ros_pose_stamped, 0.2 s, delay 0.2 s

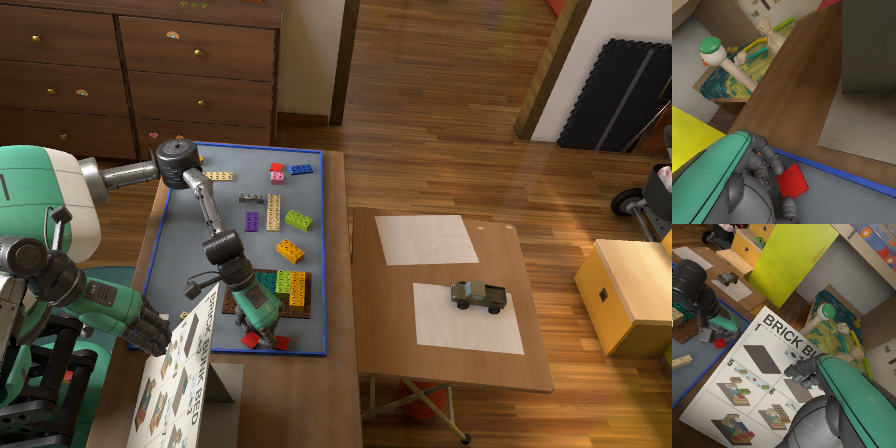R 423 -206 1032, 0 0 -100, 100 0 0, 96, tips 15 -12 123, 21 106 124, 4 106 125, -13 107 122, -28 104 102. L 617 -46 786, -1 0 -100, -77 63 1, 15, tips 17 -24 107, 17 -66 108, 6 -43 68, -10 -40 60, -21 -40 55. Base. Camera 648 -717 1821, 10 70 -71, 99 -3 11
right_pose: {position: {x: 0.4229, y: -0.2062, z: 1.0324}, orientation: {x: -0.707, y: -0.707, z: 0.000, w: 0.000}}
right_gripper: {position: 0.0960}
right_thumb: {thumb_x: 0.0149, thumb_y: -0.0120, thumb_z: 0.1231}
right_index: {index_x: 0.0211, index_y: 0.1056, index_z: 0.1242}
right_middle: {middle_x: 0.0039, middle_y: 0.1063, middle_z: 0.1253}
right_ring: {ring_x: -0.0125, ring_y: 0.1067, ring_z: 0.1216}
right_little: {little_x: -0.0281, little_y: 0.1044, little_z: 0.1022}
left_pose: {position: {x: 0.6166, y: -0.0460, z: 0.7857}, orientation: {x: 0.428, y: -0.904, z: -0.002, w: 0.003}}
left_gripper: {position: 0.0154}
left_thumb: {thumb_x: 0.0170, thumb_y: -0.0245, thumb_z: 0.1073}
left_index: {index_x: 0.0173, index_y: -0.0663, index_z: 0.1081}
left_middle: {middle_x: 0.0062, middle_y: -0.0434, middle_z: 0.0678}
left_ring: {ring_x: -0.0096, ring_y: -0.0401, ring_z: 0.0603}
left_little: {little_x: -0.0207, little_y: -0.0402, little_z: 0.0545}
base: {forward: 0.0000, left: 0.0000, turn_left: 0.000}

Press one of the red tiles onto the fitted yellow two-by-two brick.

right_pose: {position: {x: 0.4231, y: -0.2061, z: 1.0324}, orientation: {x: -0.707, y: -0.707, z: 0.000, w: 0.000}}
left_pose: {position: {x: 0.6173, y: -0.0460, z: 0.7973}, orientation: {x: 0.428, y: -0.904, z: -0.002, w: 0.003}}
left_gripper: {position: 0.0008}
left_thumb: {thumb_x: 0.0180, thumb_y: -0.0325, thumb_z: 0.1033}
left_index: {index_x: 0.0186, index_y: -0.0579, index_z: 0.1046}
left_middle: {middle_x: 0.0062, middle_y: -0.0434, middle_z: 0.0643}
left_ring: {ring_x: -0.0095, ring_y: -0.0411, ring_z: 0.0568}
left_little: {little_x: -0.0210, little_y: -0.0407, little_z: 0.0515}
